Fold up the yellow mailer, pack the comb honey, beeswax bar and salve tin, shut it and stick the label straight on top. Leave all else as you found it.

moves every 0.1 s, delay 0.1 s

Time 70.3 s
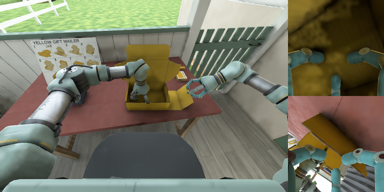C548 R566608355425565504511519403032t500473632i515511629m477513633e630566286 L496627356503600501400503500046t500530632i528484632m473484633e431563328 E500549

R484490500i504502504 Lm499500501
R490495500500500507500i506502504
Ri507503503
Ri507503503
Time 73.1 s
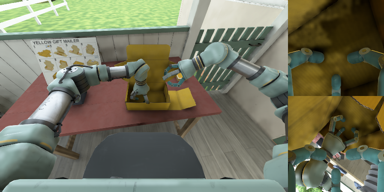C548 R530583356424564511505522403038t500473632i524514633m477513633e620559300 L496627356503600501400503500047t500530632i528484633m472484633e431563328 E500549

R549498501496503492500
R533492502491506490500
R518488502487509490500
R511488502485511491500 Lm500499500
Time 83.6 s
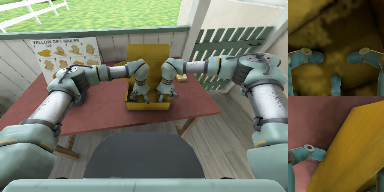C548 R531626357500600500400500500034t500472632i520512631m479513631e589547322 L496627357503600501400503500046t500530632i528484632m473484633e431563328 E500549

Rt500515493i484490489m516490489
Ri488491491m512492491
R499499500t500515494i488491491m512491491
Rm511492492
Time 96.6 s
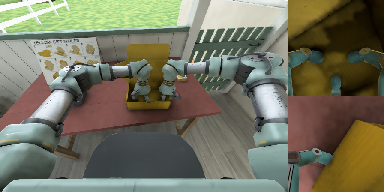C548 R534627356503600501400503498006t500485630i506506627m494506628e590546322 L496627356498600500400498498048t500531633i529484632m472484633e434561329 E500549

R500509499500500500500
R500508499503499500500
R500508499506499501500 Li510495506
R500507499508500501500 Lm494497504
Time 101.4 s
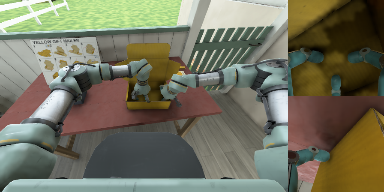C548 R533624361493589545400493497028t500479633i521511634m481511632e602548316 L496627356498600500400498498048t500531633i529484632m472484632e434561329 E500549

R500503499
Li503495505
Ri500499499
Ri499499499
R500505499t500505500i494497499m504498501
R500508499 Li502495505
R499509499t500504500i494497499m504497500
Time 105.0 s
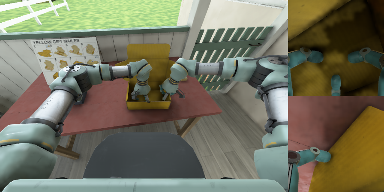C548 R533622361484598514402486487014t500481633i511508630m489507630e600546317 L496627356499600500400499498048t500532633i529484632m472484632e434562329 E500549

R500497504488495505500i499497499
L499512499
R500500502i499497498 L500499500500500501500i498494505
R500502501t500504497 L501482501500500499500m502499503
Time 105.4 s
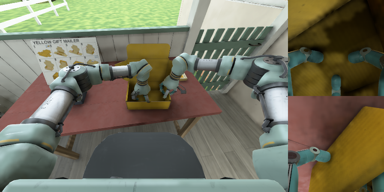C548 R533621362479598500403479484015t500480633i512508631m489507630e598547318 L496627356498600500400498498048t500532633i529484632m472484632e434561329 E500549

Rt500505497i498497497 L502463502
R500502499 L503446501i500498502m499500500
Rt500504498i498496498 L503437499i500504497m499501498
L504439497500501500500i500505496
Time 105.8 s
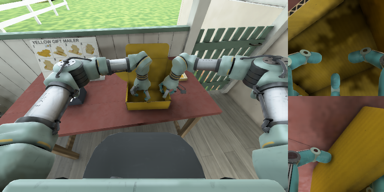C548 R533622361479598500403479484013t500482631i511508630m489507630e598547317 L497616356500600500400500498049t500532633i527479637m473484634e433556328 E500549

L510456493500508500500
L518476488500515501500i501502499
Ri498496498 L524491484501521502500
L527498483501523502500
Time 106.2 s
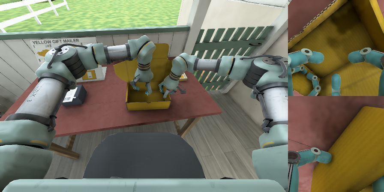C548 R533622361479598500403479484013t500482631i511508630m489507630e598547318 L500602354499600500400499508047t500532633i527484633m473484633e435545328 E500549

Ri498495498 L528499483502524502500
L528500482502525501500
L527500482502525501500
L527501482501525501500
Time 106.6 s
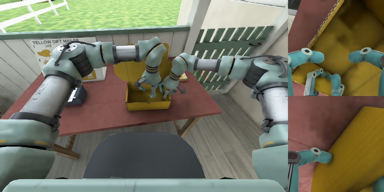C548 R533622361479598500403480484013t500483631i511507630m489507630e598547318 L509602349498600503406497534048t500532633i528484633m473484633e442542329 E500549

Rt500503499 L527500482501525502500
L528500482501525502500
L528500482502525502500
L526500483502523501500
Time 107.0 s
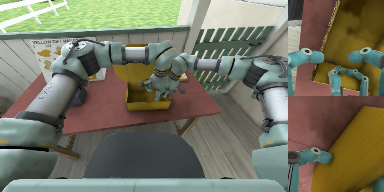C548 R533622361479598500403480484013t500483632i511507630m489507630e598547318 L517602343497600505420495559048t500532633i528484633m473484633e449541329 E500549

L519501487501517501500
hold
hold
Rt500503499 L502500499
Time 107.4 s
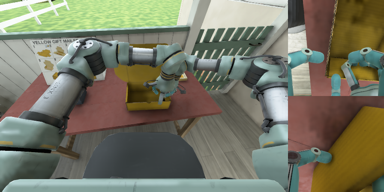C548 R533622361479598500403480484013t500483632i511507630m489507630e598547318 L523602340497600506432493573048t500532633i528484633m473484633e455539328 E500549

hold
hold
Ri497495497 L509504500500498500500
L516508501500496500500
L516512501
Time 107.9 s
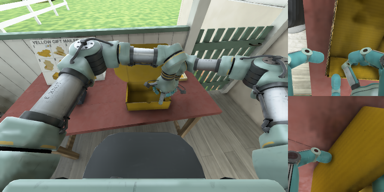C548 R533622361479598500403480484012t500483632i511507630m489507630e598547318 L524602340497600506431494572048t500532633i528484633m473484633e456539328 E500549

L510513501
L503512500
L500510499
L499510498
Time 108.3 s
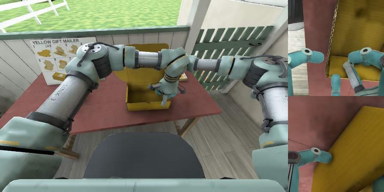C548 R533622361479598500403480484012t500483632i511507630m489507630e598547318 L527606340497600506429494570047t500532633i528484633m473484632e460542328 E500549

L498512498
L498513498m499499503
L497514498
Ri498495497 L497514498m498498505
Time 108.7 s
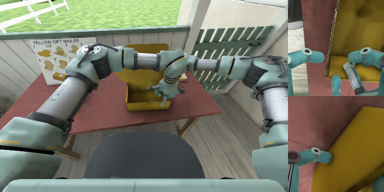C548 R533622362479598500403480484012t500483632i511507630m489507630e598547318 L527607340499600507429494570047t500532633i528484633m473485629e459543328 E500549

R501500500t500502499 Lm498498506
Lm497498507
Lm497498508
hold
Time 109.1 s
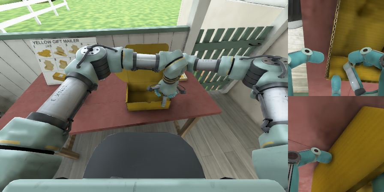C548 R533622362479598500403480484012t500483632i511507630m489507630e598547318 L527607341500600507429495570047t500532633i528484633m473485629e458544328 E500549

Lm497497509
L498512498m496497509
Lm496497509
Ri498494496 Lm495496509
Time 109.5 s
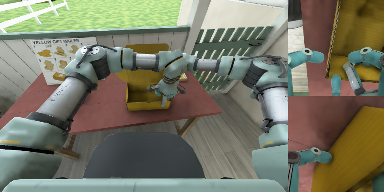C548 R533622362479598500403480484012t500483632i511507630m489507630e598548318 L527607341500600507429495570047t500532633i528484633m474485630e458544329 E500549

Lm495496509
Rt500502500
Lm494496509
Rt500495500i505499497m493504501 L498510498m494495509
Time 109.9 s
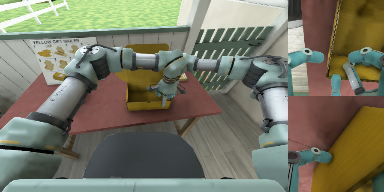C548 R533622362479598500403480484013t500482632i511507630m489507630e598548318 L527607341501600507429495570047t500532633i528484633m474485632e458544329 E500549

Rt500485501i514504498m486508502 L498502498
Rt500483501i517506499m486507502 L498493498m493495508
Rt500491501i516507501 L498484498
R501500499500500499500t500499501i508506503m495502501 L491479498499497503500m495497503
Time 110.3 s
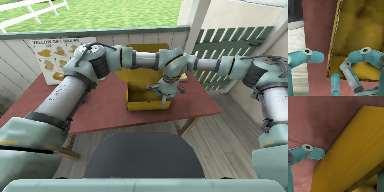C548 R533622362479598500403479484041t500467633i524511629m476514632e598547318 L526605340499600507429495570049t500532633i528484633m471483638e458543328 E500549

R500498497500502496500t500502500i501504503 L476478499499490501500m499500499
R499496495499504493500i498502503 L459483499498483499500m504503494
R498495495499506491500t500501499 L449489501498478498500m505503494e447503503
R498495495499506490500 L448493504498476498500m503502495
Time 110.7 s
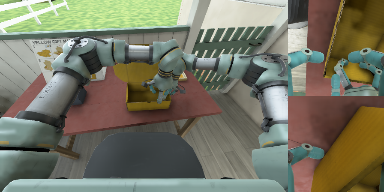C548 R533621361484599500402484487046t500469633i528516632m473515632e596546318 L518599340498600505421495562049t500532633i528484633m470483636e452538328 E500549

R499495495500506490500 L450496508498475499500
R500489495500505491500 L453499511498475499500
R501474495500504493500 L455501512498475500500
R501458496500502495500 L455502513499475500500
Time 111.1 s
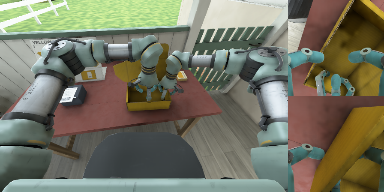C548 R533619359494600500400494493046t500469633i527516633m473515632e592542320 L501598343499600502407498538048t500532633i528484633m472484633e436540328 E500549

R501447495500501496500 L455501513499475500500
R500448491500500497500 L455501513499475499500
R497462482e499471493 L455501514499476499500
R496478478e501480494 L461501512499479499500
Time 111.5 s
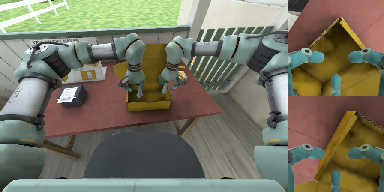C548 R533603358499600501400499494046t500469633i527516633m473515632e591532319 L487598347500600501401499511048t500532633i528484633m472484633e423542326 E500549

R497490482 L474501508500486500500
hold
R501499496 L497500500500497501500
hold
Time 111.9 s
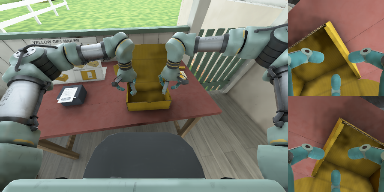C548 R532599353499600500400499494046t500469633i527516633m473515632e592527317 L478599350500600500400500495048t500532633i528484633m472484633e414544324 E500549

hold
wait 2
Lt500501501i501499501m499500501
Lt500509508i508495508m492495508
Lt500521513i523486514m477487514
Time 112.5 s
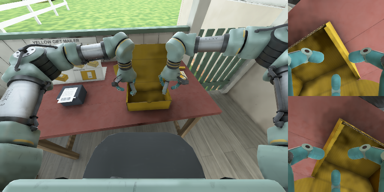C548 R532599353499600500400499494046t500469633i527516633m473515632e592526317 L478599350500600500400500494050t500533634i528484634m471484634e414543324 E500549

Lt500538512i536479512m465480512
Lt500537506i533481505m468481505
Lt500522501
Lt500512499i509495499m491495499
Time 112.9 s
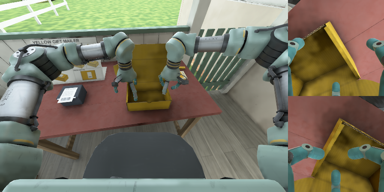C548 R532599353499600500400499494046t500469633i527516633m473515632e592527317 L478599350500600500400500494135t500575648i566462648m435462648e414543324 E500549

hold
Lt500503499i501500500
Rt500499501i501500501m499501501
Rt500490508i508505508m491505508
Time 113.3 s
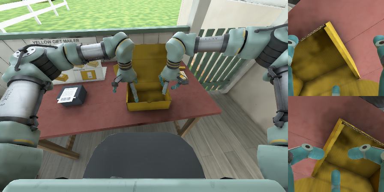C548 R532599353499600500400499494046t500469633i527516633m473515632e592527317 L478599350500600500400500494142t500582647i571459647m429459647e414543324 E500549

Rt500477514i523514515m476514515
Rt500459513i536521513m464521513
Rt500464506i533519505m467519505
Rt500476500i521512499
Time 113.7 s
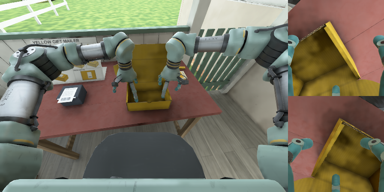C548 R532599353499600500400499494114t500436649i557533649m443532648e592527317 L478599350500600500400500494142t500582647i571459647m429459647e414543324 E500549

Rt500488498m491506498
hold
hold
R511493489t500509500i494496500m506496500 L480493500500505501500t500493500i494503500m506503500
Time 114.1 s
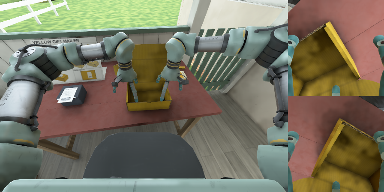C548 R532599353499600500400499494142t500418647i571541647m429541647e592527317 L478599350500600500400500494142t500582647i571459647m429459647e414543324 E500549

R522487479t500513500i489494500m511494500 L459486501500511502500t500487500i490506500m510506500
R533484468t500511500i491494500m510494500 L442480502500515502500t500488500i491505500m509505500
R539486463t500507499i491495499m509494499 L437478501501517503500t500492499i492505499m509505499
R542489460t500505500i491495500m510494500 L436478501500517503500t500495499i492505499m509505499
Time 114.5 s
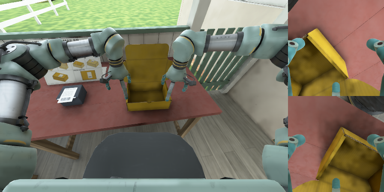C548 R538595346499600501400499494122t500431647i561535647m440535647e598524313 L465594350498600500400498506123t500569647i561465647m440465647e407540320 E500549

R544490460499500499500t500505500i491495500m510494500 L436477501500517503500t500496500i491505500m509505500
R544491459t500506500i490494500m511494500 L435477501500517503500t500495500i490505500m510506500
R541491461t500507500i490494500m510494500 L435477501500517503500t500493500i490506500m511506500
R530493471t500508500i490494500m510494500 L435477500501517504500t500492500i490506500m510506500
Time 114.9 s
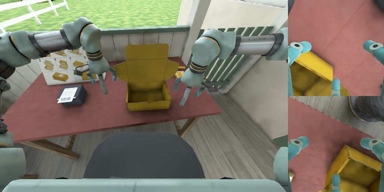C548 R552592334500600500400500494099t500438647i549528647m453527647e612523302 L444587351495600501403495525101t500562646i549471647m451472647e393533310 E500549

Rt500508500i490494500m510494500 L436477499501517504500t500492500i496502500m504503500
Rt500508500i491495500m504498500 L436477498500517504500t500492500i496502500m504502500
Rt500509500i496498500m504498500 L435478497500517504500t500492500i497502500
Rt500509500i497498500 L436477495500517504500t500501501m503502500
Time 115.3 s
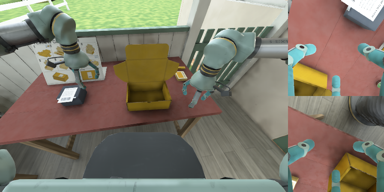C548 R558591328500600500400500494076t500448647i538522647m462522647e619523295 L423580352492600503410492543083t500552646i542475647m459476647e382528300 E500549

Rt500501499i496498499m504498499 L436477493500517504500t500492499i484509497m514508497
Rt500509498i485492496m514492496 L437477492500517503500t500497500i496502500m503502500
Rt500502500i499499500m501499500 L437477491500517503500t500486498i488507497m512507497
Rt500511499i491495498m509495498 L437477489500518503500t500500501i507496501m493496501
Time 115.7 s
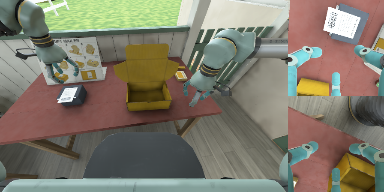C548 R558591328500600500400500494057t500457646i529517645m471517645e619523295 L401572350490599505420489559066t500546646i533481646m467481646e374524289 E500549

Rt500501501i507504502m493504502 L437476488501518504500
L437476486501518504500t500505501
L438476485500518504500
L438477484500518504500
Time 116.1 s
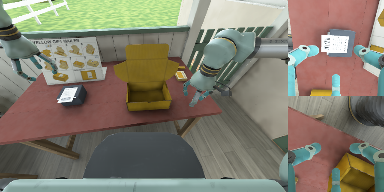C548 R558591328500600500400500494063t500460647i534519647m466520646e619523295 L380565346488599508434486574074t500546647i539478647m461478646e368522278 E500549

L438477483500518504500
L438476483500518504500
L438476483500518504500
L438476483500518504500
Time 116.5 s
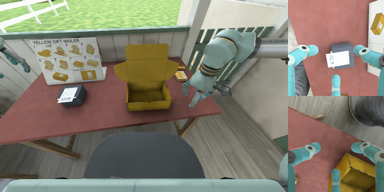C548 R558591328500600500400500494065t500459647i535520647m464520647e619523295 L360557341486598511450484585075t500546647i540477647m460477646e365521269 E500549

L441478483500517504500
L458484487500512503500
L477491492500507502500
L492496497
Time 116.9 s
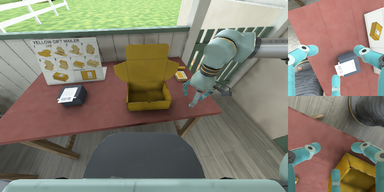C548 R558590328500600500400500494065t500459647i535520647m464520647e620523295 L342551337485598514466482592075t500546647i540477647m460477646e364519265 E500549

hold
hold
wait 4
R501501501
hold
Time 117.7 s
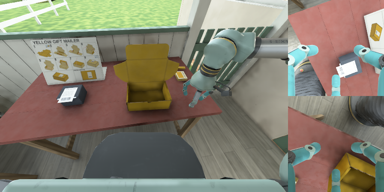C548 R558591328500600500400500494065t500459647i535520647m464520647e619523295 L341550336485598514468482593075t500546647i540477647m460477646e364519265 E500549

hold
hold
hold
R501500499 B501500497
B503501489
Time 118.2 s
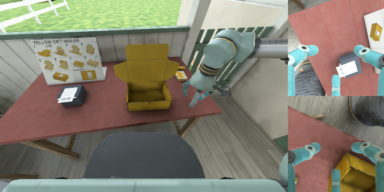C548 R558591329500600500400500494065t500459647i535520647m464520647e619523295 L341550336485598514468482593075t500546647i540477647m460477646e364519265 E500549

B505502476
B508502463
B511503452
B513504443
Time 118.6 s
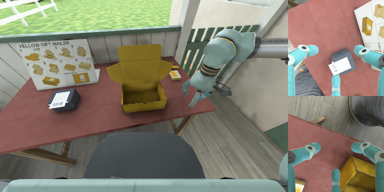C548 R558590328500600500400500494065t500459647i535520647m464520647e618523297 L341550336485598514468482593075t500546647i540477647m460477646e364519262 E500549

B514505434
B516505428
B517505424
B517505422
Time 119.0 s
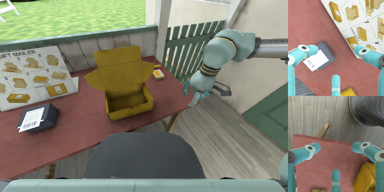C548 R558590328500600500400500494065t500459647i535520647m464520647e618523298 L341550336485598514468482593075t500546647i540477647m460477646e364519261 E500549

B517505422
B517504424
B516504429
B514504436
